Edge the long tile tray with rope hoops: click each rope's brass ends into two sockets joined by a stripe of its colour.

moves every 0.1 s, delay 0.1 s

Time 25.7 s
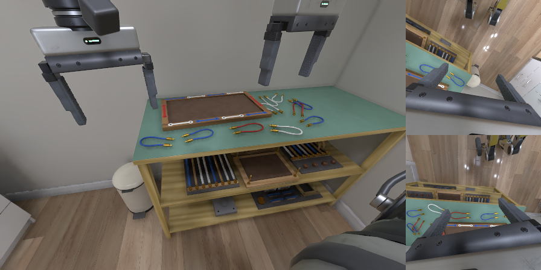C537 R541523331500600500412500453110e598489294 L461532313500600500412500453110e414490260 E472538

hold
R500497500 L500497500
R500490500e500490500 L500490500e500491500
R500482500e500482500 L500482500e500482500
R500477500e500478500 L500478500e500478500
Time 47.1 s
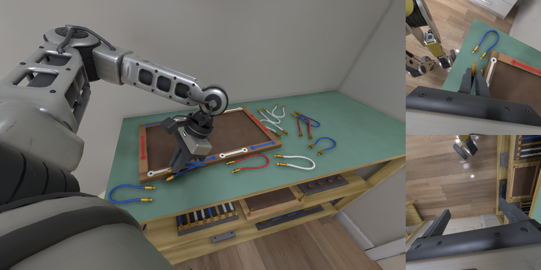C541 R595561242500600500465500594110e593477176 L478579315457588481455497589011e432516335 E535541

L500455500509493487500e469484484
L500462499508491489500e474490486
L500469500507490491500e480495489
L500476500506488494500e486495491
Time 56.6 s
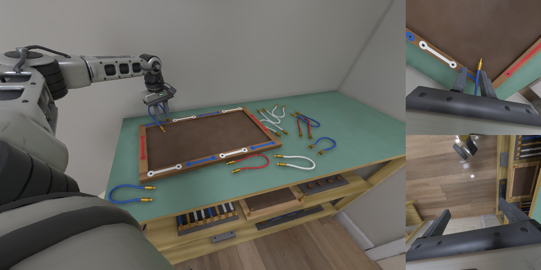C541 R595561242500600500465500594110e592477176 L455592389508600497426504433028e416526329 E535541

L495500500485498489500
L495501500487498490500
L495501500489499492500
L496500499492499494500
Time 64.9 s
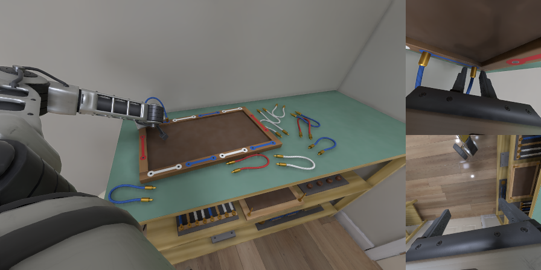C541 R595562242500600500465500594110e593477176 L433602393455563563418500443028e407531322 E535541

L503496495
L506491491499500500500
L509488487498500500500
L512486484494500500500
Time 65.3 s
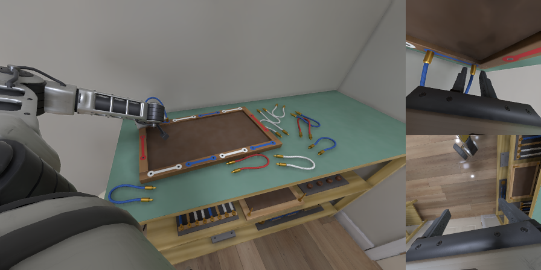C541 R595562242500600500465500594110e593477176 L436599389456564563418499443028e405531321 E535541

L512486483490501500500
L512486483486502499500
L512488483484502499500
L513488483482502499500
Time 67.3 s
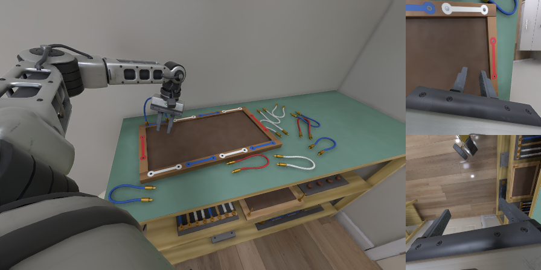C541 R595562242500600500465500594110e593477176 L461592365474592472404475510028e423526333 E535541

L511503493484507493500
L511503492485508493500e517503507
L511503492485508493500
L511502494487506493500
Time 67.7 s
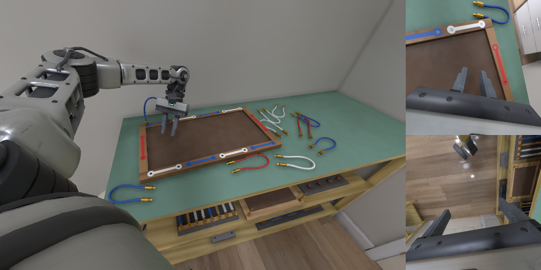C541 R595561242500600500465500594110e592477176 L466593362479586454404490525028e430527336 E535541

L508503495489505494500
L505502496492503496500
L504501497495502498500
L502501499498501499500
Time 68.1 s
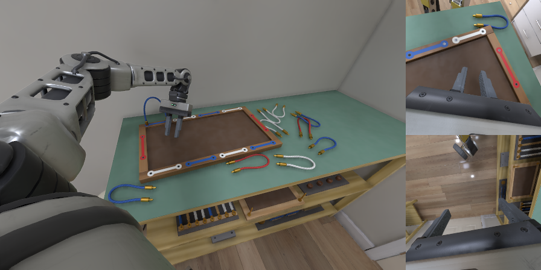C541 R595561242500600500465500594110e592477176 L469594360482581444405499531028e435529337 E535541

hold
hold
hold
B500500497
B500500489
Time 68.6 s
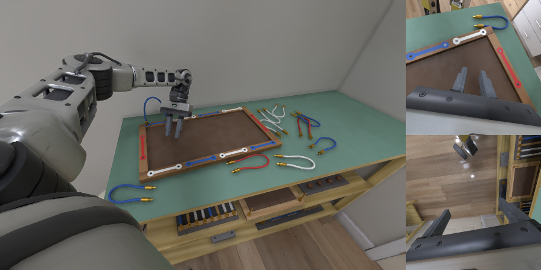C541 R595561242500600500465500594110e592477176 L469594360482581444405500531028e435529337 E535541

B500500477
B500500464
R501500499 L501500500 B500500452
L502500500 B500500443
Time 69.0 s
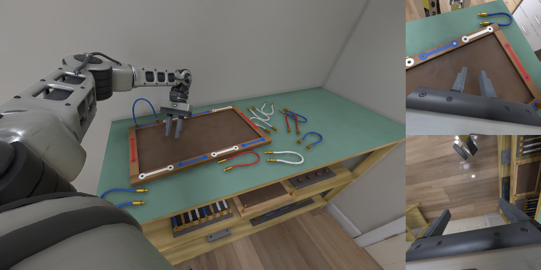C541 R595561242500600500465500594110e592477176 L469594360482581444405500531028e435529337 E535541

R500500499 B500500435
B500500429
B500500425
B500500423
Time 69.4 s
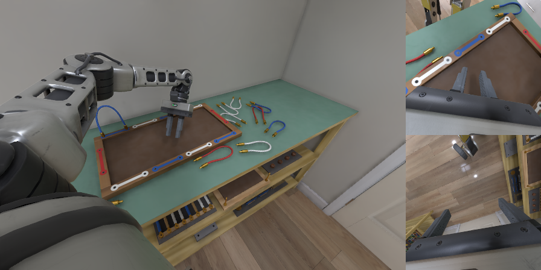C541 R595561242500600500465500594110e592477176 L469594360482581444405500531028e435530337 E535541

B500500424
B500500426
B500500430
B500500436
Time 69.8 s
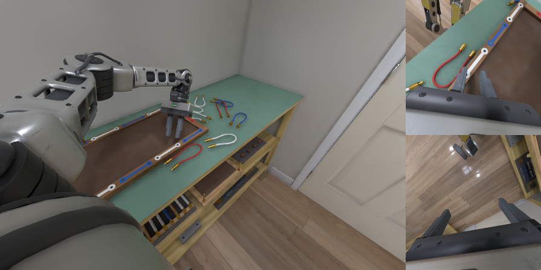C541 R595561242500600500465500594110e592477176 L469594360482581444405500531028e435530337 E535541

B500500445
B500500455
L499500500 B500500466
R500500501 B500500478
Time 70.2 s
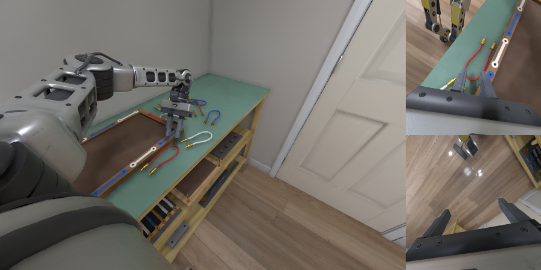C541 R595561242500600500465500594110e592477176 L469594360482581444405500531028e435530337 E535541

L499500500
L499500500 B506500499
B517500501
B531500501
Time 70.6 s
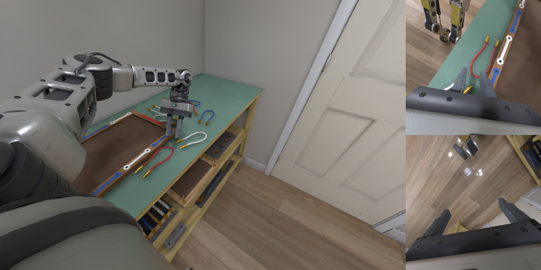C541 R595561242500600500465500594110e593477177 L469594360482581444405500531028e435530338 E536541

B543500501
B552500500
R500500501 B559500500
B562500501
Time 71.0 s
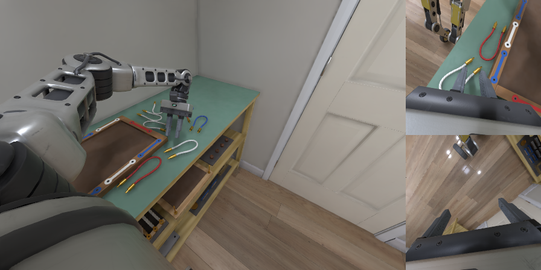C541 R595561242500600500465500594110e593477176 L469594360482581444405500531028e435529337 E535541

B563500501
B560500501
B554500500
B546500500
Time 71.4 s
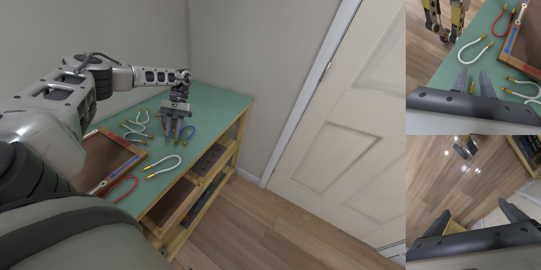C541 R595561242500600500465500594110e592477176 L469594360482581444405500531028e435529337 E535541

B535500501
B523500501
B510500500
L499499499
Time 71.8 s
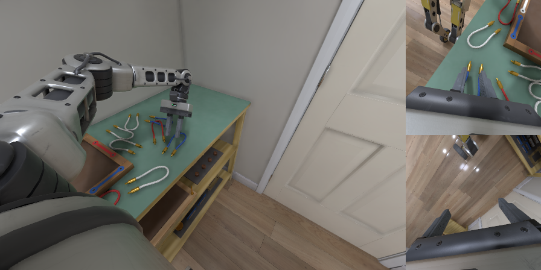C541 R595561242500600500465500594110e592477176 L469594360482581444405500531028e435529337 E535541

hold
hold
hold
hold
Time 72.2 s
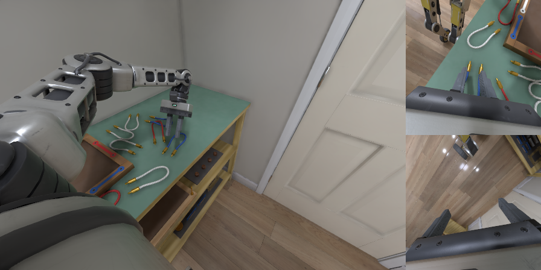C541 R595561242500600500465500594110e592477176 L469594360482581444405500531028e435529337 E535541

R500500500
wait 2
L501506498
L501514495500501500500
L502524491
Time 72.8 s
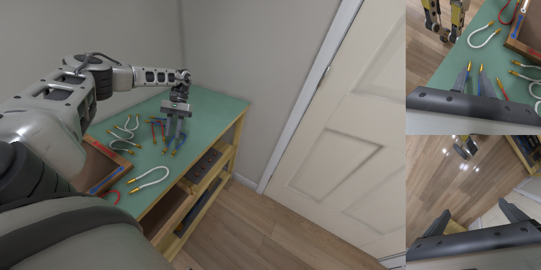C541 R595561242500600500465500594110e592477176 L469596359482581444405500531028e435530337 E535541

L503529489500502500500
L502527490
L501522493
L500514497
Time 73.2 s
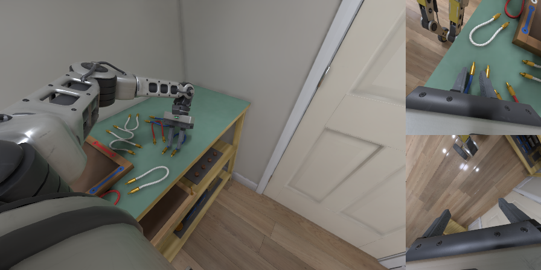C541 R595561242500600500465500594110e592477176 L470607355480581444406500533028e435535337 E535541

L500508499
hold
hold
hold
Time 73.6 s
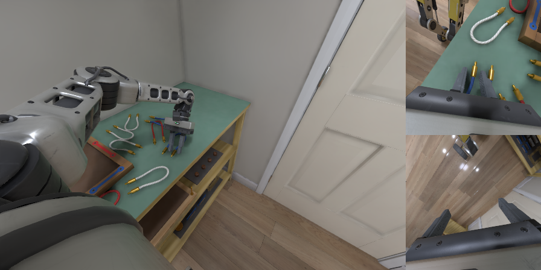C541 R595561242500600500465500594110e592477176 L470610355480581445406500533028e436536337 E535541

L500500500500500500471
hold
hold
hold
